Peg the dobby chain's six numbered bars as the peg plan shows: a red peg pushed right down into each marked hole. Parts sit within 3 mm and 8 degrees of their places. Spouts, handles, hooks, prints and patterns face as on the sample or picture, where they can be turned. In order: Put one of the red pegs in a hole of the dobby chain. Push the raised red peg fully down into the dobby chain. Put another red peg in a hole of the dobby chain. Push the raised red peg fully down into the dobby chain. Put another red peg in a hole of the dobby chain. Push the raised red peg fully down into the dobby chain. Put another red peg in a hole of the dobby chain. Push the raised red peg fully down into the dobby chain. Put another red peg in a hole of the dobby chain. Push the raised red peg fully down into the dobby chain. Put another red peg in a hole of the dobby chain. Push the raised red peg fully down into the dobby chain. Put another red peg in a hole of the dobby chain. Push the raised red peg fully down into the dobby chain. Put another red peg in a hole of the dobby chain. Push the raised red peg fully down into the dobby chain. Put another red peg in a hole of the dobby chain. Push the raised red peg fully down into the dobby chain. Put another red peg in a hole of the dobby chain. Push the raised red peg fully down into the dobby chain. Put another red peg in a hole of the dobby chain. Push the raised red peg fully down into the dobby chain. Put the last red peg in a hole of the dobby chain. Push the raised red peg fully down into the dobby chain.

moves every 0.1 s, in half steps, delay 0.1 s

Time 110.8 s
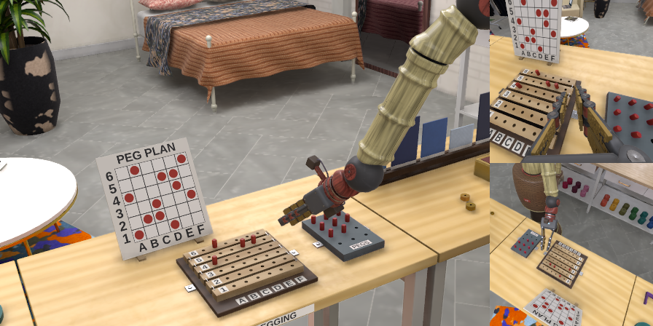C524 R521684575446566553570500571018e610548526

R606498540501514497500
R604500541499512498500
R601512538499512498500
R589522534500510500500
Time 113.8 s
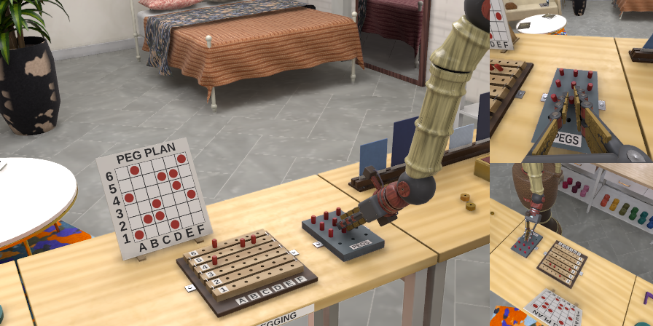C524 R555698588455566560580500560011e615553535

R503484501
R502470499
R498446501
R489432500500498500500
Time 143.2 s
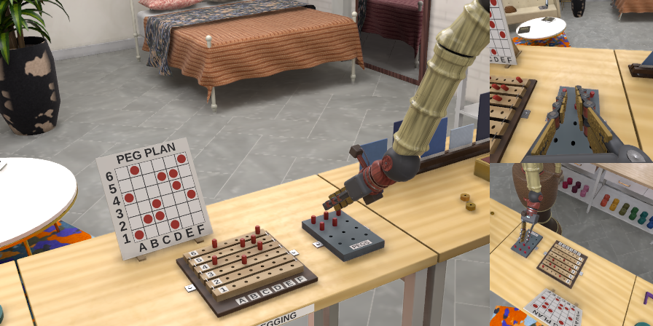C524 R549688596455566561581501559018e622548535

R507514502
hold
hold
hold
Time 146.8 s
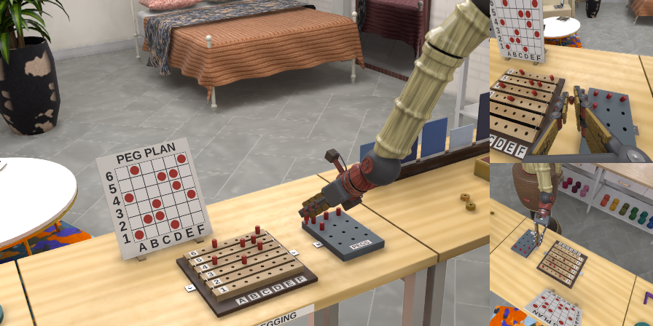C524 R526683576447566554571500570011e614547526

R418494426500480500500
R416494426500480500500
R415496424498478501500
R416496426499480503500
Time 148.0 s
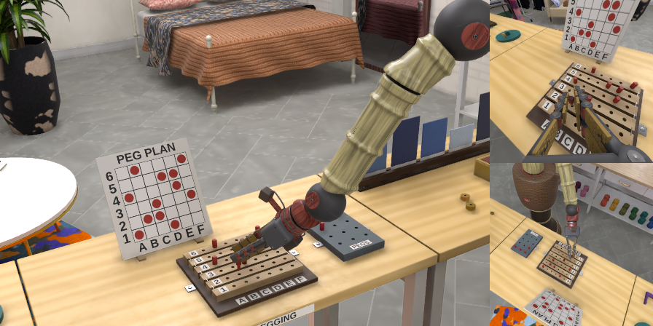C524 R488689544434565538550500587011e597559515

hold
R502508499
R500514500
R503518501
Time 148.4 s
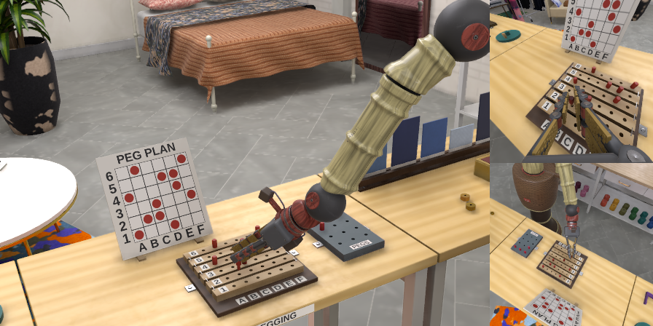C524 R488690544435565538550500587011e596560515

R503516501
R506514500
R508510499
R510510498
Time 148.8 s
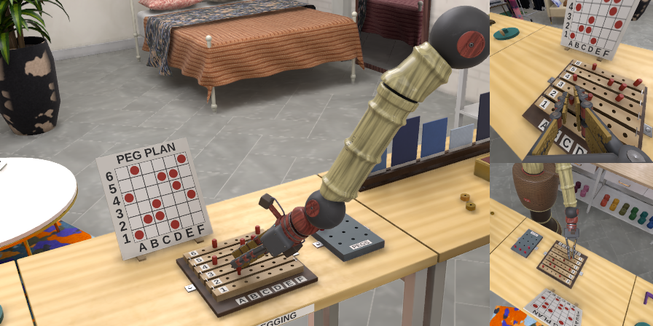C524 R488694544434565538550500587011e595563515

R512514498
hold
hold
hold
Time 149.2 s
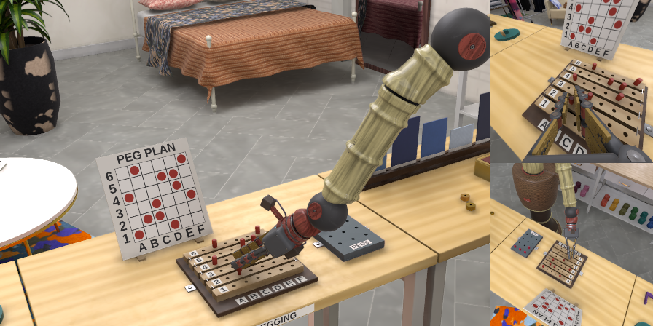C524 R488694544433564538550500587011e595564515

R506504500
R502500499499500496510
R502498499499500496507
hold
hold
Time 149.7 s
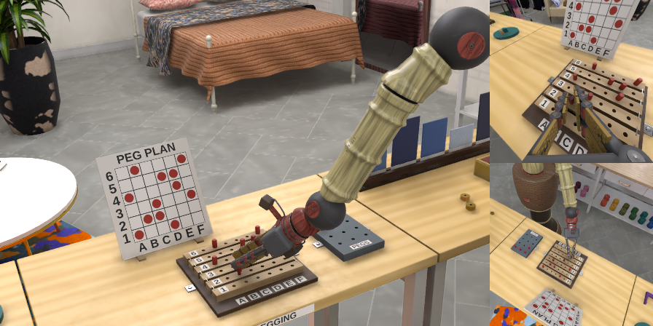C524 R488694544435565538550500587011e595563515

hold
R504496501
R504492501
R504484501
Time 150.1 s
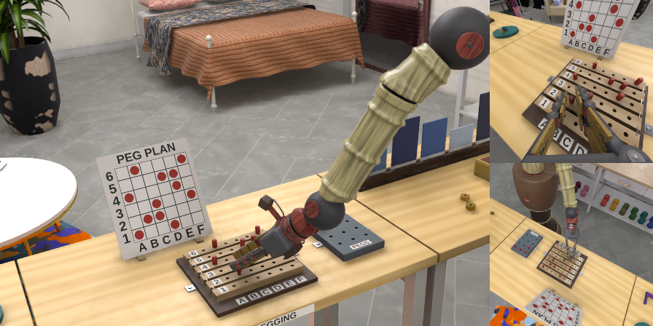C524 R488694544435566538550500587018e595563515

R504476499501500502482
R504470499
R502470499
R498476501
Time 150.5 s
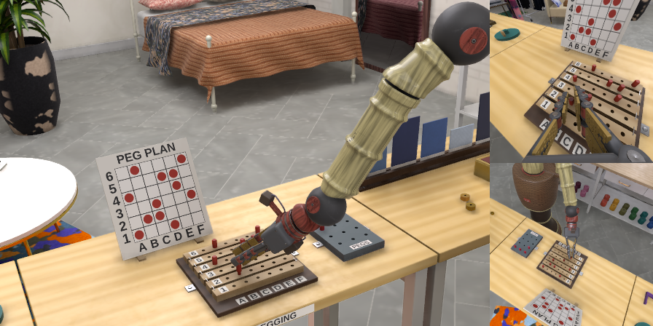C524 R488690544434565538550500587004e597560515

R496488501
R494494500
R492496501
R496500499
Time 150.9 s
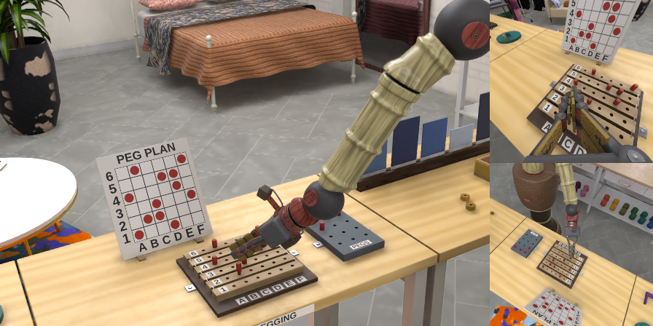C524 R486688544434565538550500587000e596559515

R498500501
R502502499
R502506499
R506514500
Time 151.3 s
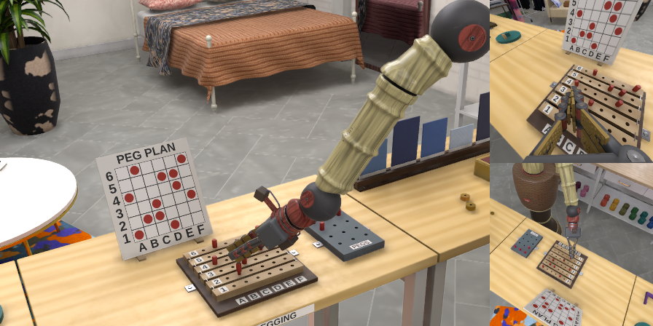C524 R485689544434565538550500587000e595561515

R510524498
R513536500
R515544499
R515546499
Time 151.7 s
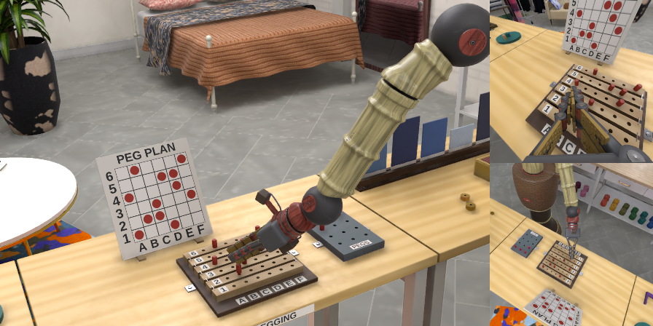C524 R485691544433564538550500587000e594564515

R515542499
R515542499
hold
R515542499495500493500
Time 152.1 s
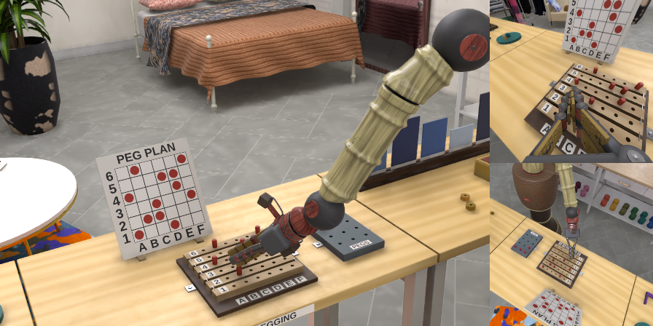C524 R486692544433563539550500587000e594565514

hold
hold
R511530500
R506516500497500492518
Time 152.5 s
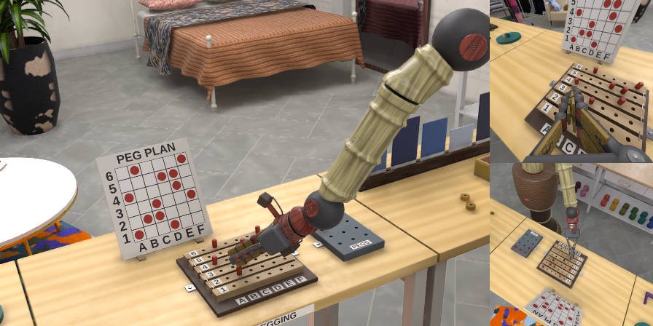C524 R486692544433563539550501586000e594565515

R505490502
R508466505
R529452521498504501500
R552452538501508502500
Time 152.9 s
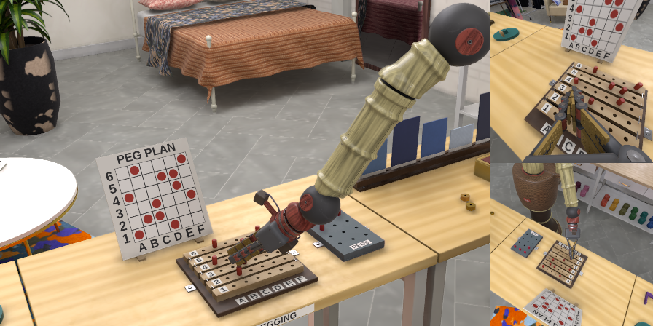C524 R485691545435566538550500586000e595561515

R574474556501512502500
R580488567500514500500
R583498570499516498500
R581498571500518500500
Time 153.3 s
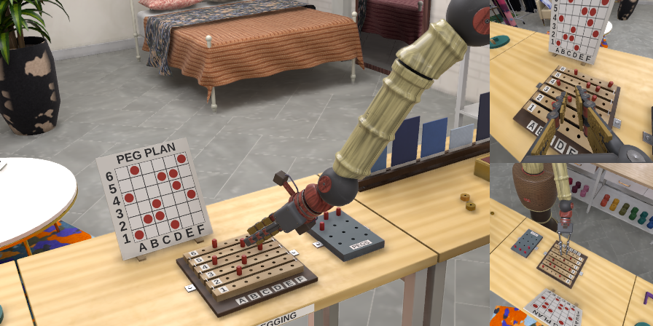C524 R499684555438566543557500582018e603554519

R583498570500518500500
R583498570500518500500
R583498570502520499500
R583498570502520499500
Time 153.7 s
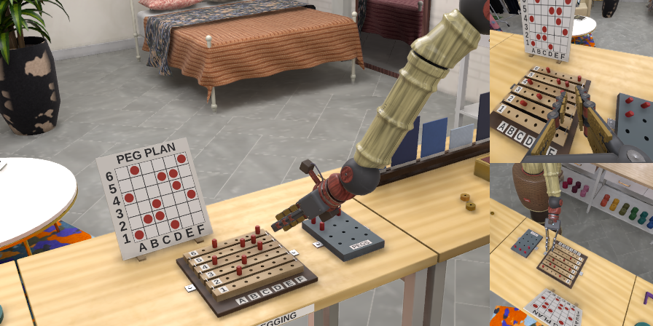C524 R515684570443566549566501575018e611550524

R583498570500518500500
R582500568500516500500
R576512564501514497500e511504530
R564522553501510497500e500512530
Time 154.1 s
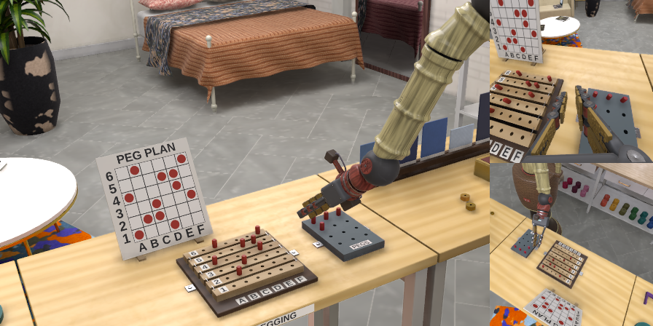C524 R533685584450566556575501566018e617548530

R542530534500506500500e489520523
R520526514500504500500e484520514
R508514504e485514505
Re490508502
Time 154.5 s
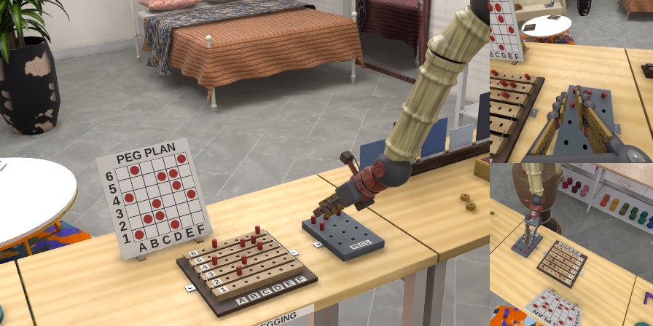C524 R542691592453566558578500562018e617551535

hold
hold
R502502499
R502510499
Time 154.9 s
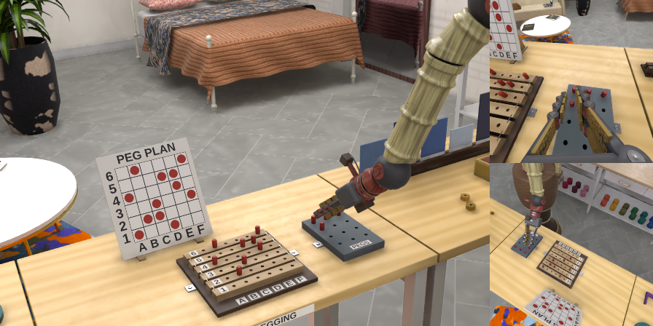C524 R542691592453566559578500562018e617551535

R502520499
R503528501
R504524501
R504514499
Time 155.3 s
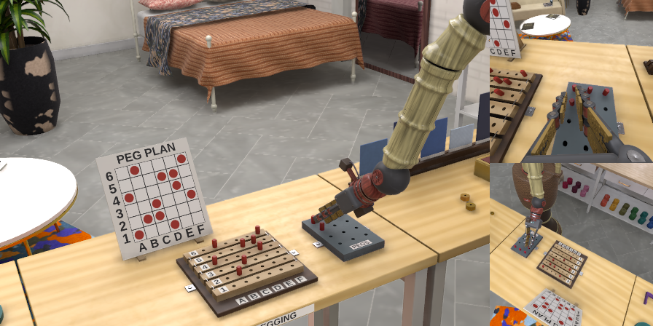C524 R542696592453566559578500562018e615555535

R504504499
R504500499
hold
R502496499500500500482
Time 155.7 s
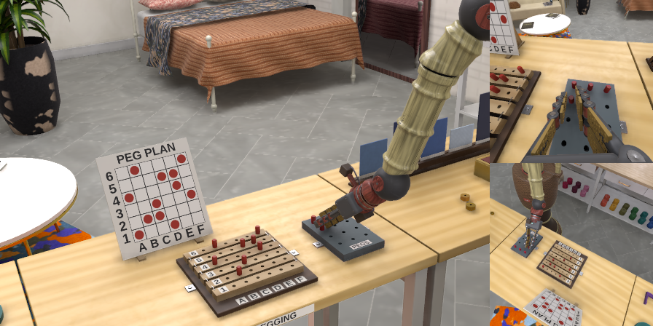C524 R542698592453566559578500562018e614557536

hold
hold
hold
hold
hold
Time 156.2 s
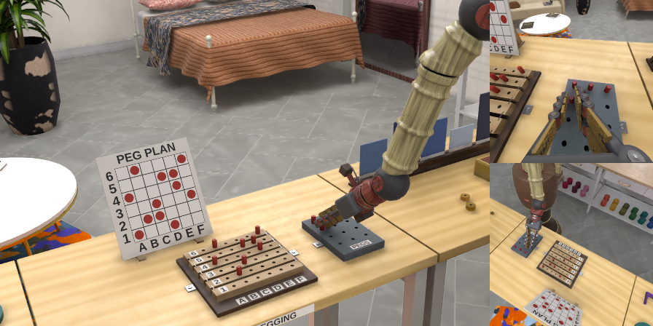C524 R542698592453566559578500562012e614557536

hold
hold
hold
hold
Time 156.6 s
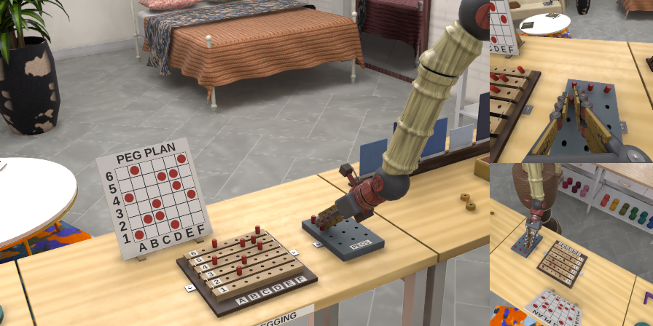C524 R542698592453566559578500562011e614557536

R503484501
R502470499
R501446497501498502500
R495432491500496500500
R478436474500492500500
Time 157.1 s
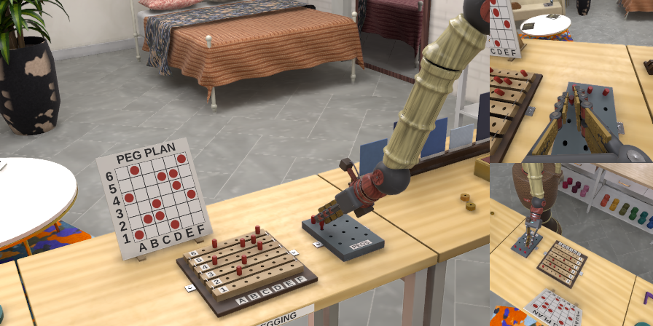C524 R541693592453566559578500563011e616552535

R456450456500488500500
R438474440500484500500
R425488429500480500500
R425498423500478500500
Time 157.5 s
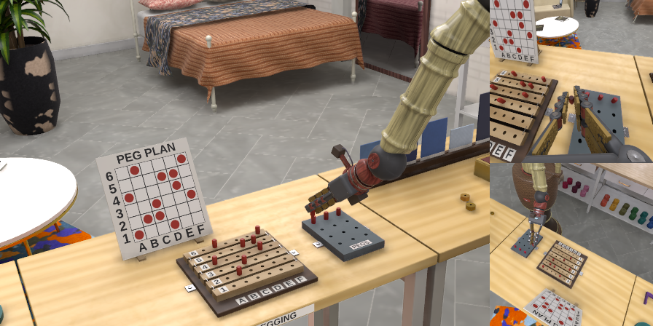C524 R531683582448566554572500570011e616547529

R425496423501476502500
R426494425499474503500
R426494425499474503500
R426494425498474501500
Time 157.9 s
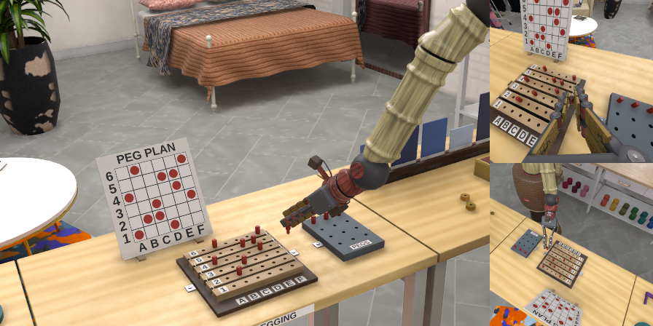C524 R516683568440566546561499579011e613548525

R426498425500476500500
R430508430501480502500
R441522438499486503500
R464526460498490501500
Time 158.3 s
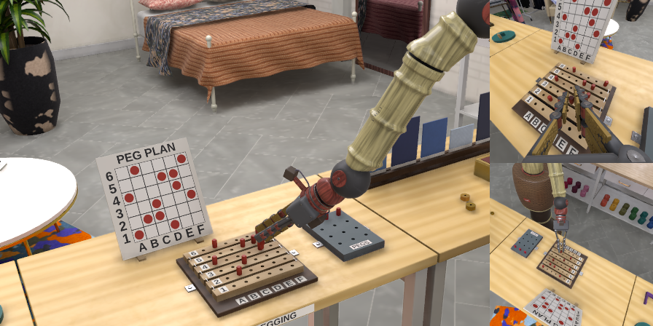C524 R500684553434566536547499588011e606552520

R486524484
R499512498
hold
R504496501
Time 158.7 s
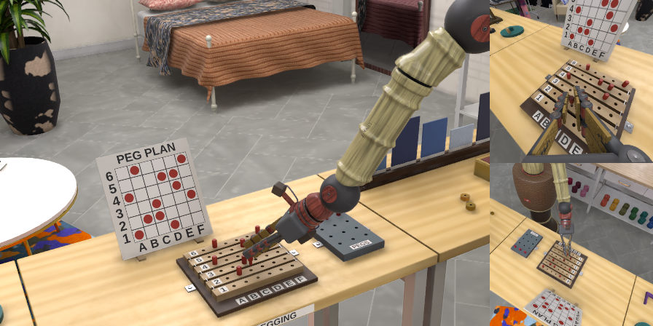C524 R495689548432566533543500590011e602558519

hold
hold
hold
R502502499
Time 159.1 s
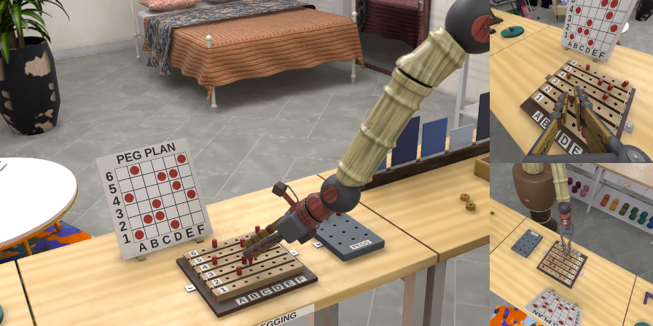C524 R495689548432566533543500590011e602558519

R501510497
R501518497
R504518499
R506514500
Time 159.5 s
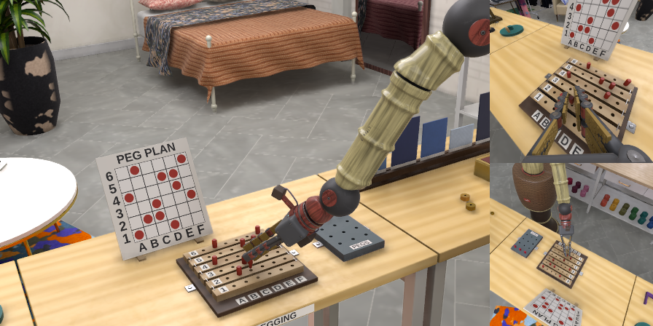C524 R494692547433566533544500590011e601560519

R508508499
R508510499
R510512498
hold
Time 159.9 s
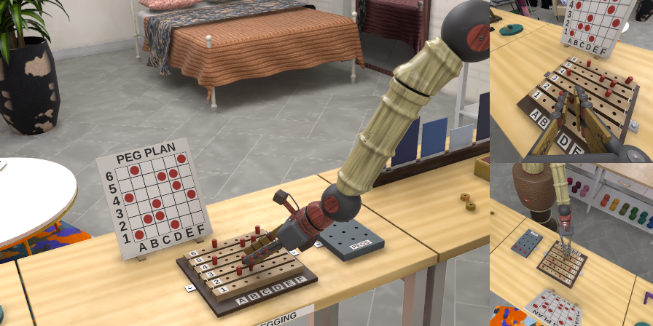C524 R495694547432565533543500590011e601562519

hold
hold
R504502501
R503498501499500498510
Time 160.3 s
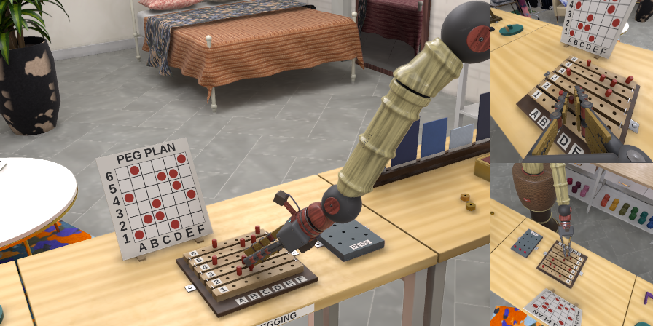C524 R495694547432565533543500590011e601562519

R502498499499500498507
hold
hold
R503496501
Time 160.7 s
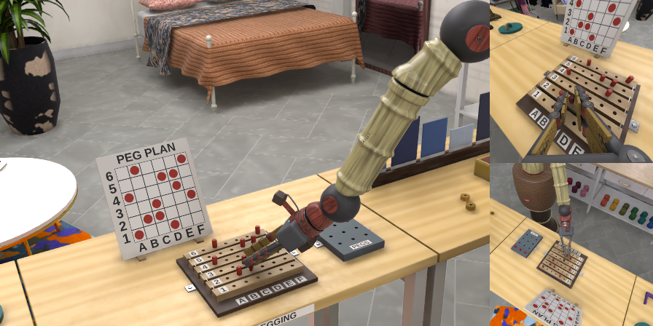C524 R495695547432566533543500590017e600562519

hold
R504492501
R504484499
R504474499501500502482
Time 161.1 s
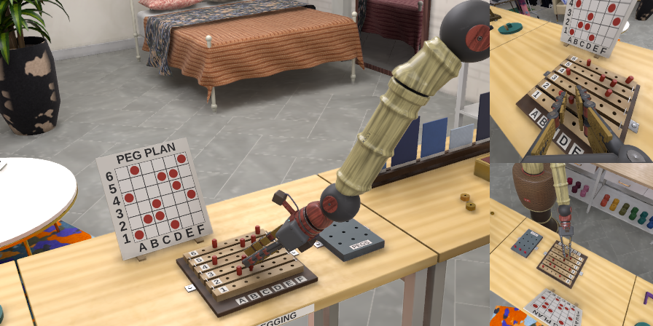C524 R495694548432566533543500590018e600562519

R502468499
R502470499
R498478501
R496486499
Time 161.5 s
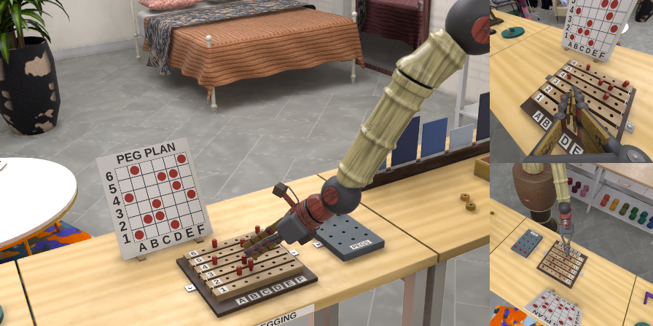C524 R495689547432565533543500590000e602558518

R494494500
R494498500
R496498499
R497498499
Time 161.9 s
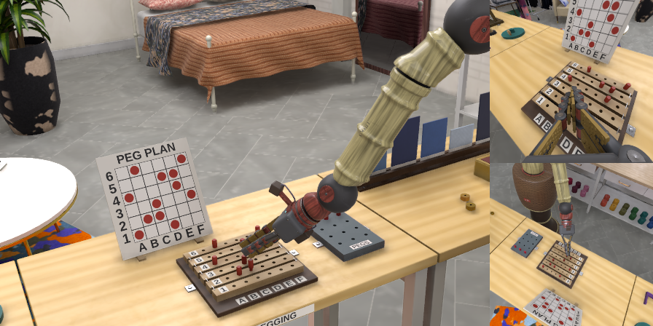C524 R493689547432566533544500590000e602558518

R500502500
R503508501
R506514500
R510522498
